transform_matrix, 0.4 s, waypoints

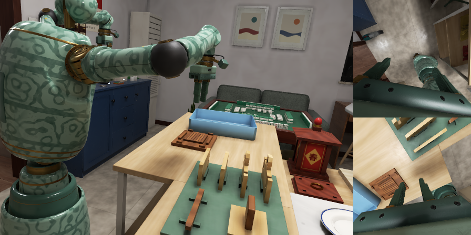R 430 -420 239, -1 0 -100, -97 -25 1, 36. L 410 347 330, 0 0 -100, 0 -100 0, 110. Base. Camera -219 -1045 392, 64 73 -25, 76 -64 9
right matrix: 0.249 -0.968 -0.010 0.430 -0.969 -0.249 0.002 -0.420 -0.004 0.009 -1.000 0.239; gripper: 0.036
left matrix: 1.000 0.001 0.001 0.410 0.001 -1.000 0.000 0.347 0.001 0.000 -1.000 0.330; gripper: 0.110
base: 0.000 0.000 0.000

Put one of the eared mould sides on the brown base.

right matrix: -0.183 -0.983 -0.009 0.440 -0.983 0.183 -0.007 -0.503 0.008 0.008 -1.000 0.218
left matrix: 1.000 0.001 0.001 0.410 0.001 -1.000 0.001 0.347 0.001 -0.001 -1.000 0.330
